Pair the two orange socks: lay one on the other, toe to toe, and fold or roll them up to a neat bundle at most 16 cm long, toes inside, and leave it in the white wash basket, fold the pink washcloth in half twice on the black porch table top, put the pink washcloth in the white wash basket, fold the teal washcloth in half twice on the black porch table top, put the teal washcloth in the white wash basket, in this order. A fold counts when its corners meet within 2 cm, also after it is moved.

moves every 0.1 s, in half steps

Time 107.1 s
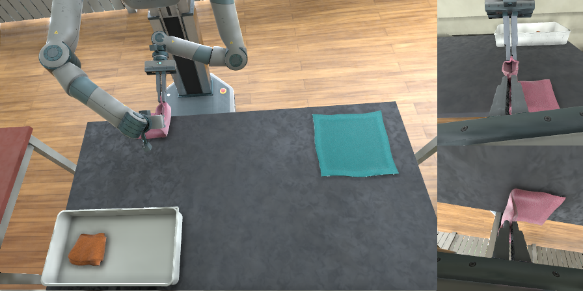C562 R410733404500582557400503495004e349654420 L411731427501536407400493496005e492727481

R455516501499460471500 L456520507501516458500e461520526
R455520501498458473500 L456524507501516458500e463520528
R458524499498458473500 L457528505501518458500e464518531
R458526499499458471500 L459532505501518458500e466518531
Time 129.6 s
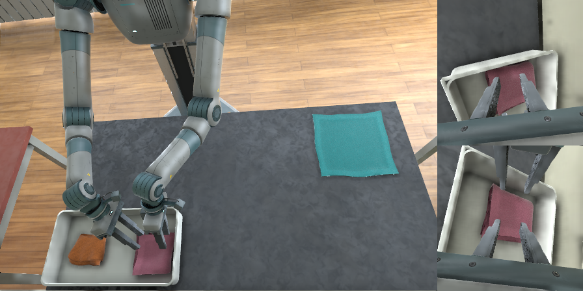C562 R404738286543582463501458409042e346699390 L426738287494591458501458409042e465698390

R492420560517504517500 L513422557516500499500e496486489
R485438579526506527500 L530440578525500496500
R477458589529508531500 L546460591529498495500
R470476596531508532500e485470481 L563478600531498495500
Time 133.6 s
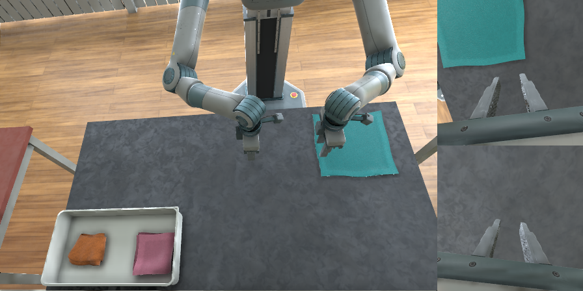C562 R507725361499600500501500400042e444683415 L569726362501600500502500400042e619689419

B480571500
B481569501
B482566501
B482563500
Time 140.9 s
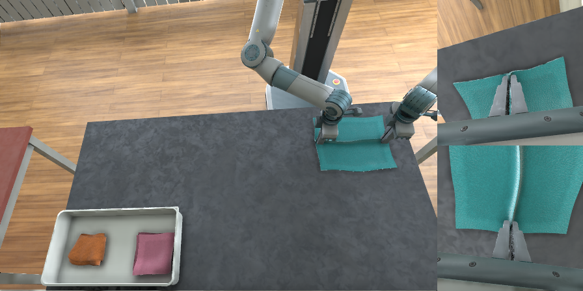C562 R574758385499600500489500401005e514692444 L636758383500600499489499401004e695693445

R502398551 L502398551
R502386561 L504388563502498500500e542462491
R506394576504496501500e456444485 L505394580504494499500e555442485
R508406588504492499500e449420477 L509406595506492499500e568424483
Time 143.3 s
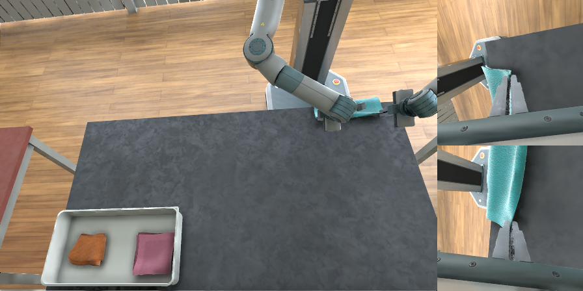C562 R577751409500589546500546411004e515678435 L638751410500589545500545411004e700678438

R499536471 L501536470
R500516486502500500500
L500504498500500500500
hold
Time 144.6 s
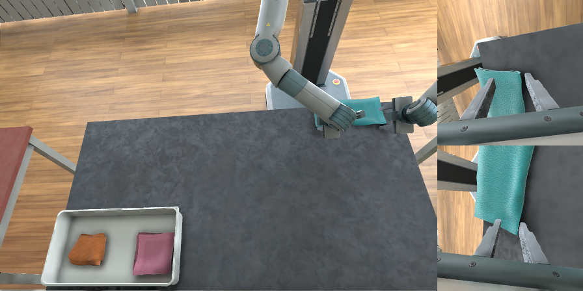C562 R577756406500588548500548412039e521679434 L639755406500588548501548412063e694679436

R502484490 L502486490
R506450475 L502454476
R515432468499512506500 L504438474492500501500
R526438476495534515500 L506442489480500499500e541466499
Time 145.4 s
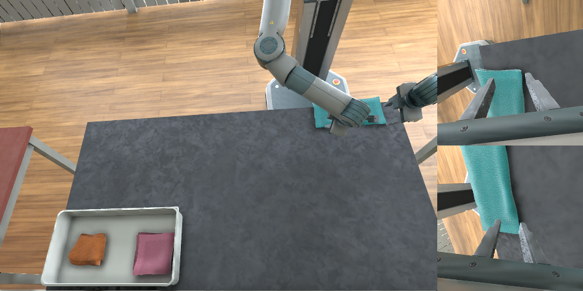C562 R585745401502590544462542418039e525674431 L641746406501596527501527404065e708673439

R558492506490578533500 L512496540457500501500
R556492507490578533500 L510494540457500501500
R558492506490578533500 L510494540457500501500
R558492506492576535500 L512494540455500501500
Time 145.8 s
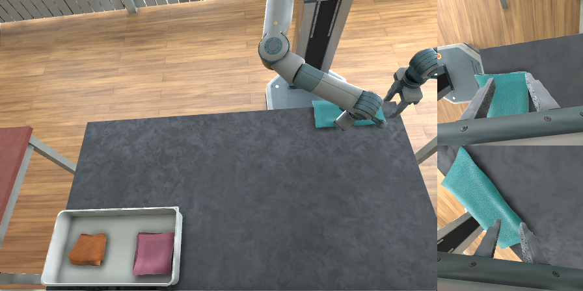C562 R595744401503592538423526442039e528674430 L643746412500600501501501400065e720674446

R556494505492576535500 L509496542456500499500
R556496507492578533500 L507496542456502499500
R556496507491578531500 L505500545456502499500
R558498508491580527500 L502500549455500501500
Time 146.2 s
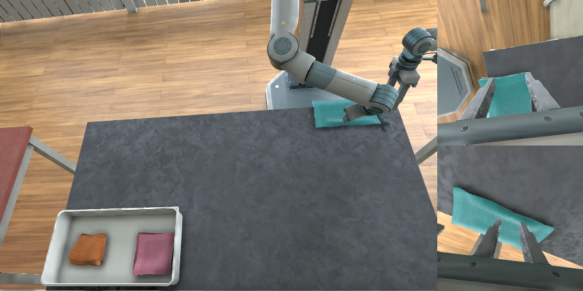C562 R605744402500594534402507481039e535674429 L645745418501597475500475403065e727677452

R560498508490580525500 L499502557455500501500
R561498508490582521500 L498504559455500501500
R560500506490582521500e542516505 L496506560456500499500
R560500506490582521500 L494508560456500499500
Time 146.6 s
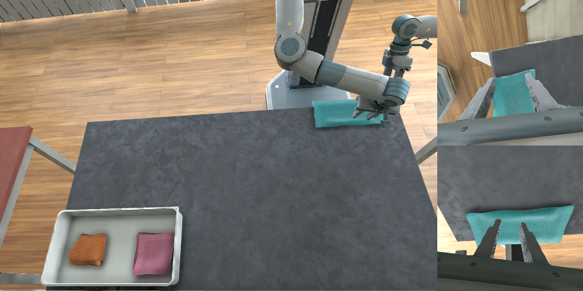C562 R614744403501596529402495521039e541675429 L645746426500589454500454411065e729686460

R558502506490582521500 L492506560455500501500
R560502508490582521500 L492506560453500500500
R558502508490582521500 L492506560453500500500e478568549
R556500507490580521500 L491510555453500500500
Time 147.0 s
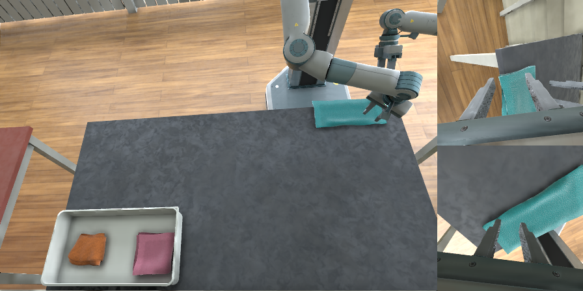C562 R624744403502597523424486563039e549677430 L644748436500575433500433425065e726698468

R552502505490582521500 L488518547453500500500
R550502502491582519500 L486530538453500500500e478570571
R550504502491582515500 L483540528454500498500e480574586
R547504500490582512500 L482548521454500498500e483574601
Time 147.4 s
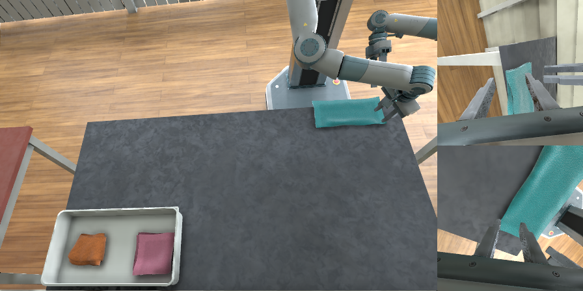C562 R634745404500599517468484593039e558678431 L642753444501552414501414448065e722709479

R536504502490568511500 L484544513462500500500e488558587
R522502502495544507500 Le492534558
L493510503
hold
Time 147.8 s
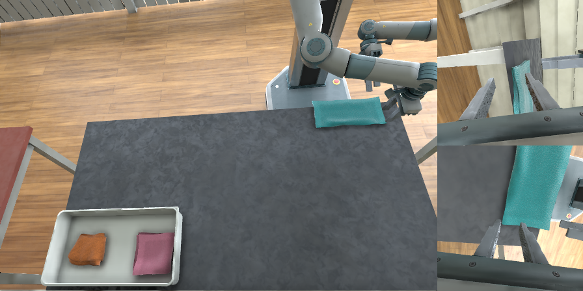C562 R639746404499599513499487599039e563680432 L640758446501537407501407463065e720717490

hold
hold
hold
hold
R495498503
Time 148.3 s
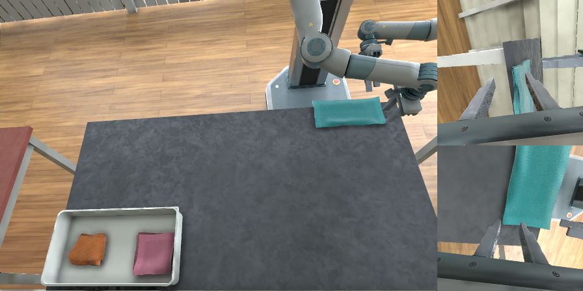C562 R639746404500599513499487599039e563680432 L640758446501537407501407463065e720717491

hold
R495498503
hold
hold
R498522502500500500491 L498502488e505500507
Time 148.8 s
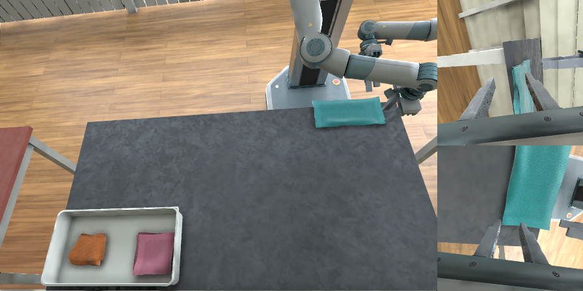C562 R638746404500599513499487599039e562680432 L640758446501537407501407463065e720717491

R498544502 L498506473e508502513
R497558504 L498508461
R500552502 L499506457
R497540504 L497500455
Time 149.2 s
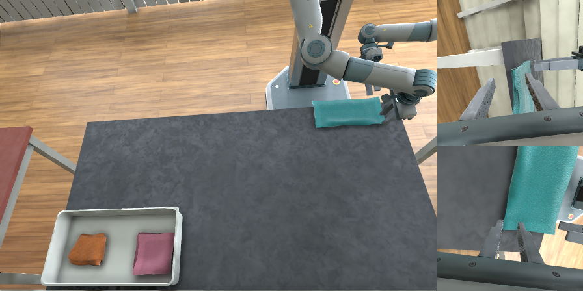C562 R638754404499599514499486599030e563683434 L640760440501537407501407463065e721717492

R498532502 L497498455
R498526502 L497496455
R498524502 L499496457
L499496469
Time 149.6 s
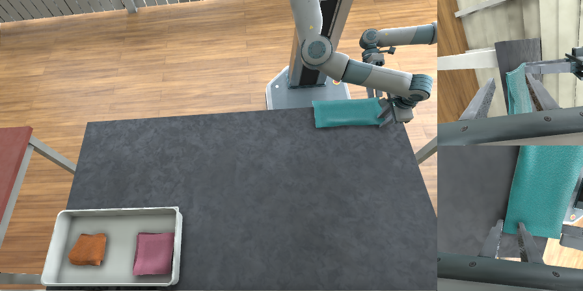C562 R638759404499599514499486599031e564685435 L640760432501537407501407463065e721716488

R498508502
hold
hold
L498498500500500500492
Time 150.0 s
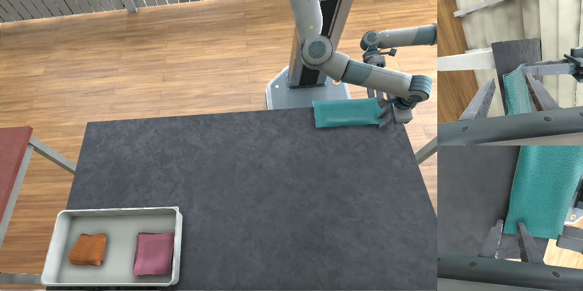C562 R638759404499599514499486599031e564685436 L640759430501537407501407463065e721715488

hold
R498502502498500500500 L498498502500500500492
hold
L498498502498500500492
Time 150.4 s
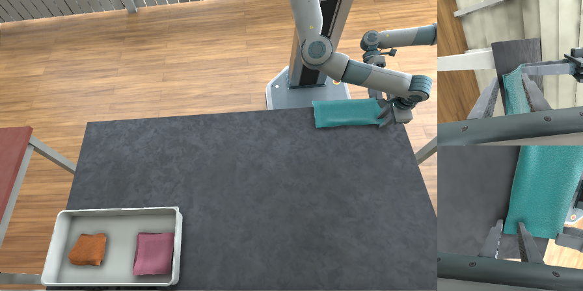C562 R638759404499599513499487599031e564685436 L640759430501537407501407463049e721715487

hold
L500498502500500498492
hold
L500498502500500500492
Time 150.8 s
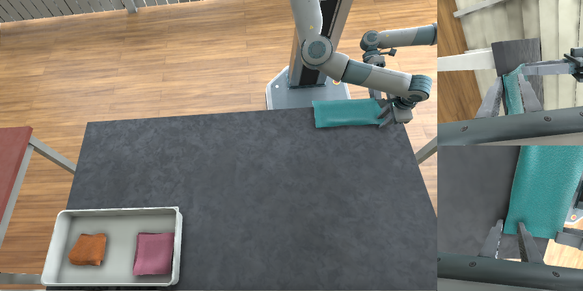C562 R638759404499599513499487599031e564685436 L640759430501537407500407463033e721715488

hold
L498498500500500500492
hold
L498498502500500500493
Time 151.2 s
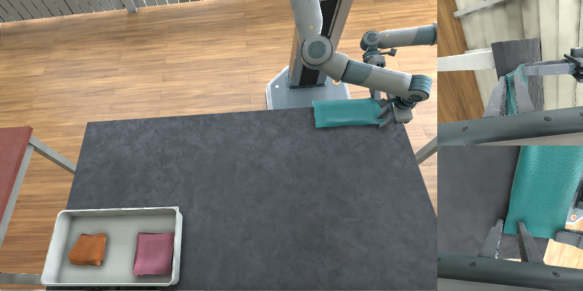C562 R638759404499599513499487599031e564685436 L640759430501537407500407463017e721715488

hold
L498500502500500500496
hold
L498500502500500500497
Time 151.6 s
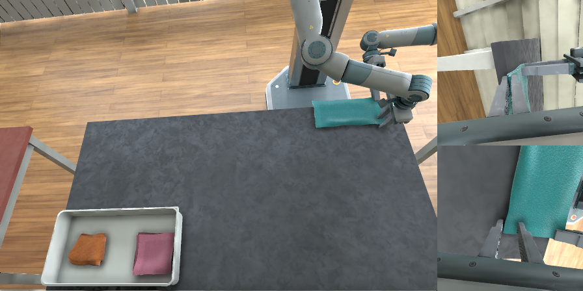C562 R638759404499599513499487599031e564685436 L640759430501537407500407463006e721715488

hold
L499500504
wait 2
R498502502500500500492 L498494502e502494490
L498486500
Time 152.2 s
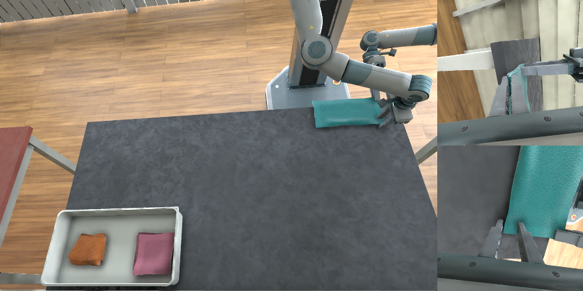C562 R638759404500599513499486599027e564685436 L640759430501536407501407464006e721715487

R498502502498500500492 L499482496
L499484494
R498504502498500500492 L499486492
R498502502 L499490494
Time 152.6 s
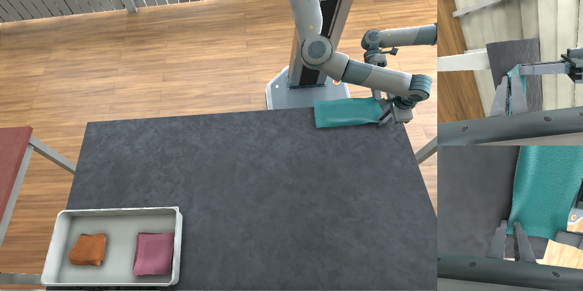C562 R639759404500599513499487599014e564685436 L640757429501537407500407463005e722714486

R498500502500500500494 L499492496
hold
R496500501500502500497
hold
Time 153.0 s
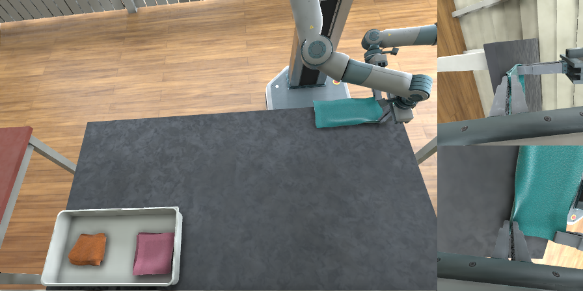C562 R639759404500599513499487599005e564685435 L640756428501537407500407463005e722714485

R496500501500500500497
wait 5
L498500502
hold
hold
hold
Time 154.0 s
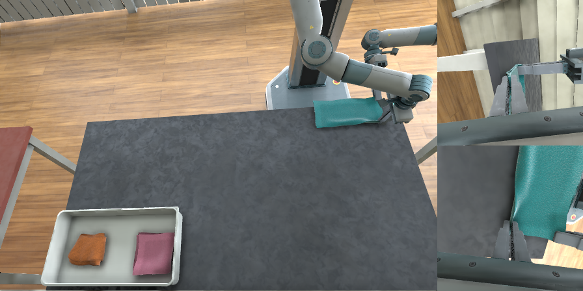C562 R639759404500599514499486599005e564685435 L640756428501537407501407463005e722714486

R489492502503486496500 L492492501500506486500
R483484505509472495500 L486484502500510474500
R477478504512458492500 L479476503500514464500
R477474506515454492500 L475474502501516460500e478492464
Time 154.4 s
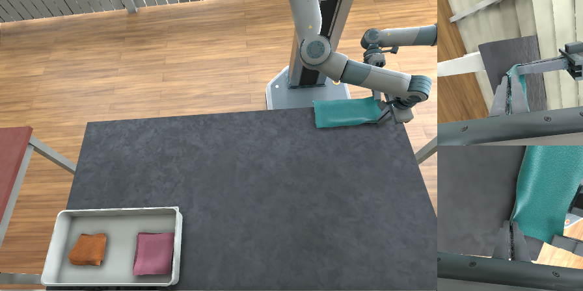C562 R637758404500599516490484598005e563684435 L639755428501537407491407463005e720713483

R477470506514454490500 L475472504499516459500e476492460
R475468506514454490500 L475472504499516459500e476492462
R473466506514454488500 L473470504501516460500e476500476
R471466505514454488500 L471468503501516460500e477508492
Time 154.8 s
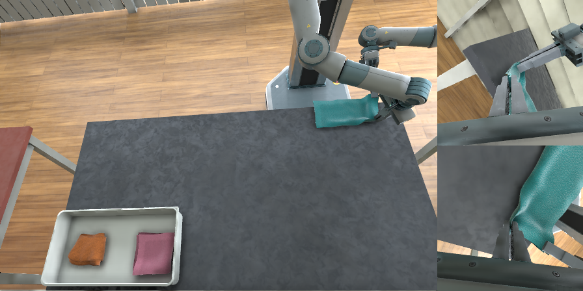C562 R633753405500597525460477589005e560681433 L634750428501536407464413466005e716713478

R469464505514454486500 L469466503501516460500e479514503
R469462505514456486500 L469464505501516460500e477518506
R468460507515456484500 L469462505499516459500e475520506
R466458507515456484500 L467460505499516459500e473520506
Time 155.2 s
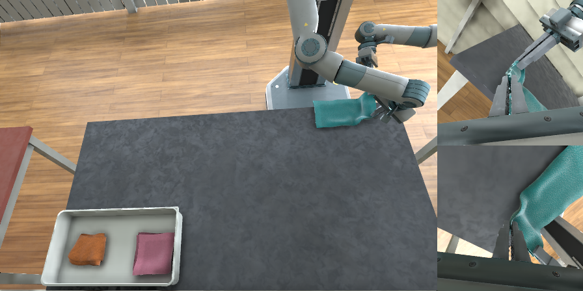C562 R628747406500594533437474574005e557678431 L630744429501537407442424469005e712715478

R464456506515456484500 L465460504499516459500e468520507
R463454504515456482500 L463458506501516460500e464520506
R461454504513456482500e479464482 L463458506501516460500e463520504
R461454504513456480500e473454479 L461458506501516460500e459520503
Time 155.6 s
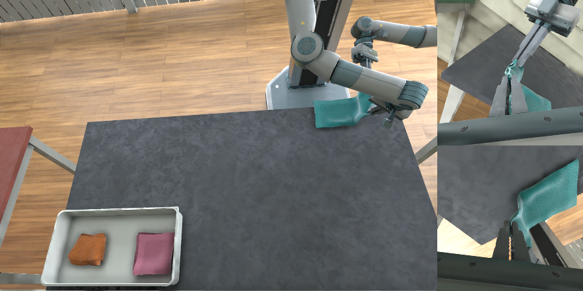C562 R623740406500591541419476553005e554675429 L624738429501537407424440475005e706719479

R459456503513456480500e473448479 L461460506501516460500e457520503
R459458503513458480500e477450482 L459462505501516460500e455520505
R457466503514458478500e478458484 L459470505501516460500e454522507
R457474503514460478500e481472491 L459478505499516459500e456522511
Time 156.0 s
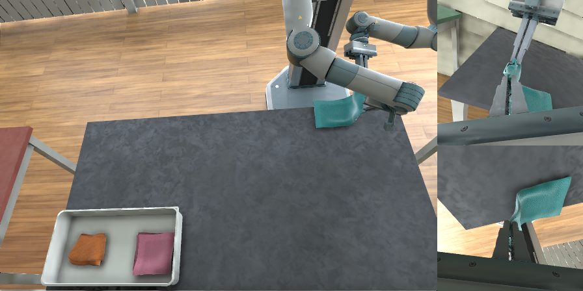C562 R616734407500588548406483530005e549667426 L618732429501537407410459483005e699722480

R457484505514460476500e485484493 L458488507499516459500e457522513
R457492503514460476500e487482494 L459496505501516460500e459522517
R457500503510460475500e485488495 L458502507501516460500e460522520
R457504503506458475500 L456508507501518458500e460522522
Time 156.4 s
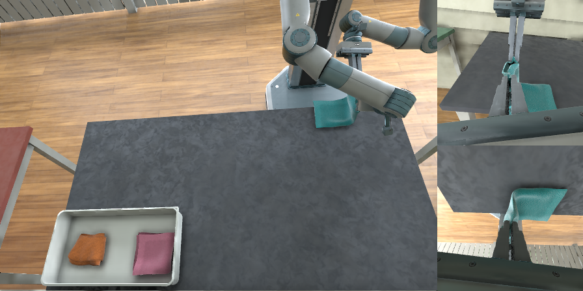C562 R609732407500583555400495506005e545664425 L611730429501537407402481491005e691726483

R457510503505460472500 L457514505501518458500e462520522
R455514501501460472500 L456518507501518458500e462520524
R457518501501460472500 L459522505501516458500e463518526
R457522501498458473500 L459526505501516458500e465518529
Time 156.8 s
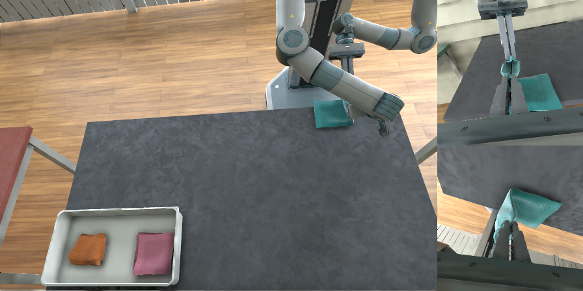C562 R602734407500582557402511483004e539665426 L604733430501536407400505501005e685730487

R459526503498458473500 L459530505501516458500e466518531
R459528501498460473500 L458532507501518458500e467516529
R459530501501460472500 L460534508501518458500e469510515
R461528502501460472500 L461534506501518458500
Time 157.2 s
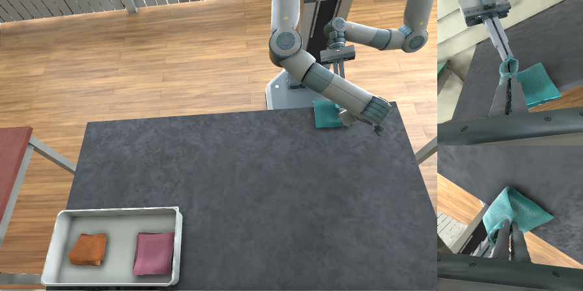C562 R595739408499582557412526461004e535668427 L597738430501536407405529510005e679732492

R462528500501458472500 L463534506501518458500
R464526500499460471500 L465532504501516458500
R465526500499460471500 L465530504501516460500
R465526500498460473500 L467528505501516460500
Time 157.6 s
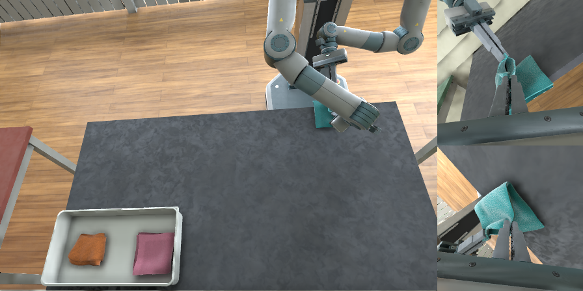C562 R589744407500582557428539443004e530670428 L591744431501536407416551519005e673732489

R467524501498458473500 L469526505501518458500
R469522501500458474500 L471524505501518458500
R472520499501458472500 L473524504501518458500
R474520500501460472500 L475522504503516458500
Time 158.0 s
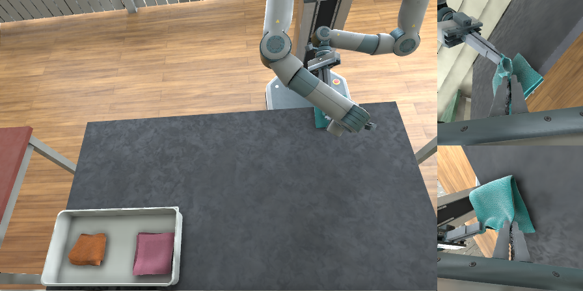C562 R584748407499582557451549428004e528672430 L586748431501536407433569526005e669731486

R476518500499460471500 L475522504503516458500
R478518500499460471500 L477518504501516458500
R478516498498458473500 L479518505501516458500
R480514499500460474500 L481516505500516462500
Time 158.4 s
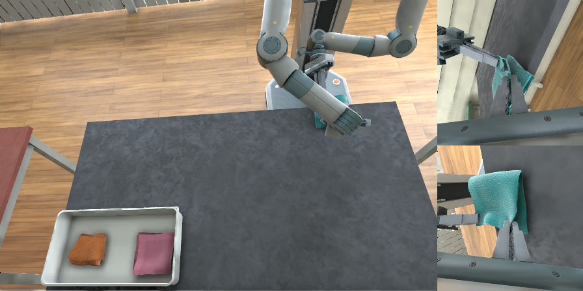C562 R580751407500582557477555420004e525674431 L581752431501536407454583532005e665729483

R486508500499472482500 L487512504501512472500
hold
hold
R502498502500498500500
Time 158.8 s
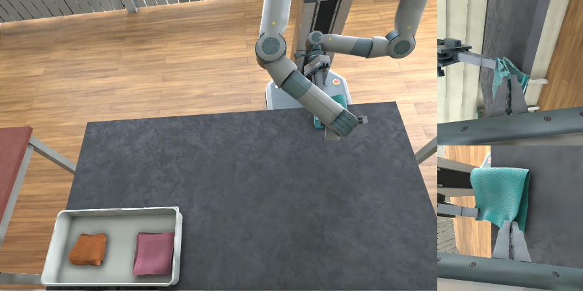C562 R578753407500583556491556418005e525675431 L580754431500536407467588534005e663728481

L502498502
hold
hold
R500498500500500500520 L502498502500500500521
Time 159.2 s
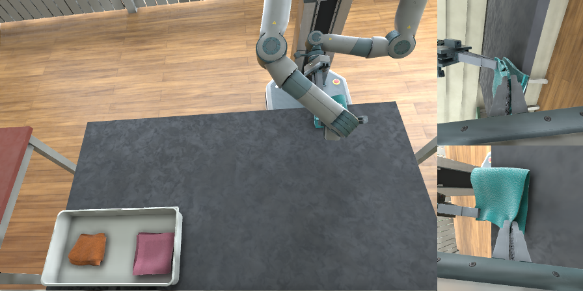C562 R578753407499582557491557418004e525675431 L580754431500536407467588534005e663728481

hold
hold
hold
R501496492 L501498506
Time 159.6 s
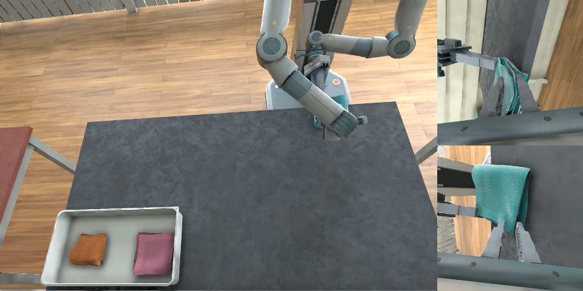C562 R578753406499582557491557418024e525675431 L580754431500537407467588534026e663728481

R502496476 L502496512
R503482460 L501494529
R502460452 L502490547
R495448459492498497500 L507490556502494512500
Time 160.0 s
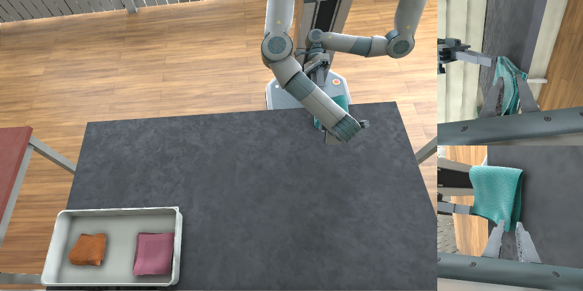C562 R578750401500582557491557418024e530672429 L580753435500537407467588534026e663729482

R482450477479496490500 L516490549503486531500
R468464497466494484500 L527496535506476552500
R460474512457494481500 L533498522506470564500
R457478517455492478500 L536502514507466570500e538528575
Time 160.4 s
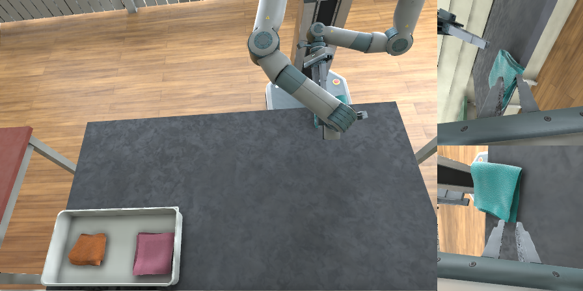C562 R574744398504590544497544410024e515668431 L583752442501540408444576532026e665732490

R458480519453492478500 L539502511506466574500e539528582
R460482522455492478500 L539502509506466574500
R464482524453492476500 L539502509506466574500
R465484527455492476500 L537502508506466574500
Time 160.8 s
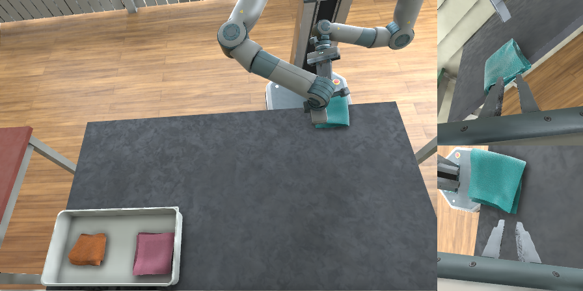C562 R567741401514597518506518402024e491667442 L589753443501544410412544520026e672737503

R469486529453492476500 L535504508506466574500
R473490538455492478500 L533502508506466574500
R477496551453492478500 L534502506506466574500
R483502566453492478500 L532502505506466574500
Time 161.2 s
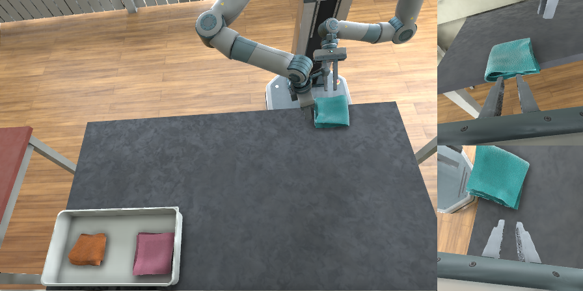C562 R562740405525597496510493401024e473667458 L594753444499548412400508505026e678738512

R490508575453492476500 L532504505508466574500
R494510582453492476500 L528504505508466574500
R498512583455490476500 L528506505508466574500e535498548
R500512585453490478500 L526504502506466574500
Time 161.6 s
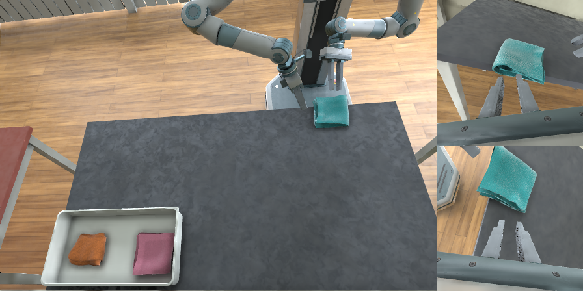C562 R559741417538588472512465407024e459670479 L599754444495551414407466485026e683738522

R500512583453492478500 L524504502506466574500
R502510575459492481500 L520504501505470566500
R505508554470494485500 L514502502504478549500
R509506534479494490500e490520559 L510502502503486533500
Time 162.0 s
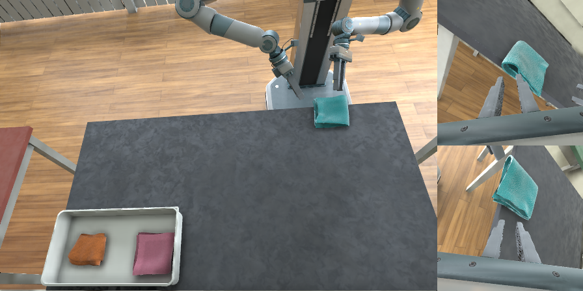C562 R559744431550572452510440421024e452672498 L602755445490551415435432467026e688738529

R513506520485496491500e501536555 L508500501502490523500
R512506516487498494500e505550568 L508500501501492518500
R507506517489498494500e511558581 L508500501501492518500
R505506519489498494500e514558585 L508500503501492518500
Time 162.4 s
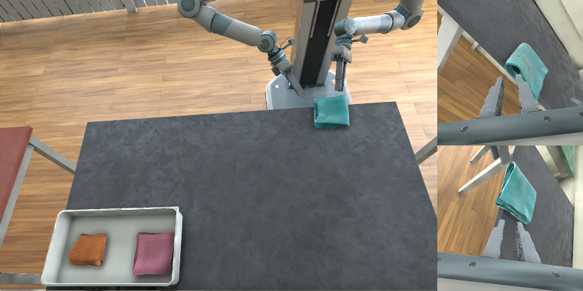C562 R561745434554567448509434425024e452679508 L603756444488551415445425463026e689737532

R505508519487498494500e518556586 L508500503501492518500
R511514518483498493500e529566594 L508500503502488525500
R521520518479498490500e543580608 L510502502503484533500
R527526521475498490500e556586617 L510502502504482539500
